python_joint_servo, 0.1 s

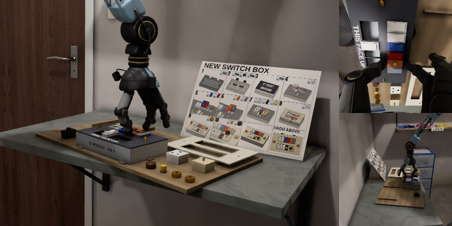R joints 35 41 7 104 -6 34 -12, 638 -332 91, 3 0 -100, 97 -22 3, 48, tips 0 -37 175, 30 95 176, 0 34 177, -30 94 177. Torso joints 529. Camera -355 -970 374, 86 46 -20, 48 -88 4
arm.servo_j([0.614, 0.714, 0.114, 1.816, -0.107, 0.592, -0.218])
arm.gripper.move(0.048)
arm.move_thumb(0.000, -0.037, 0.175)
arm.move_index(0.030, 0.095, 0.176)
arm.move_middle(0.000, 0.034, 0.177)
arm.move_ring(-0.030, 0.094, 0.177)
torso.move(0.529)

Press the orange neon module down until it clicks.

arm.servo_j([0.613, 0.706, 0.117, 1.798, -0.104, 0.618, -0.218])
arm.gripper.move(0.050)
arm.move_thumb(0.000, -0.038, 0.176)
arm.move_index(0.030, 0.110, 0.168)
arm.move_middle(0.000, 0.036, 0.178)
arm.move_ring(-0.030, 0.110, 0.169)
